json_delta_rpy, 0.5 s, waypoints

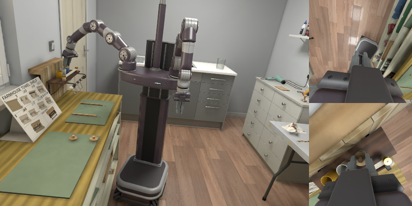R -42 -767 287, -5 -31 -95, -99 17 -1, 29. L 328 259 222, 0 1 -100, 26 -97 -1, 13. Base. Camera 1558 368 739, -91 -20 -37, -25 96 10

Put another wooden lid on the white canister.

{"right": {"position": {"x": 2.9, "y": 5.0, "z": 16.7}}, "left": {"position": {"x": 0.1, "y": 0.2, "z": -0.3}}, "base": {"forward": 0.1, "left": 0.0, "turn_left": 0.0}}
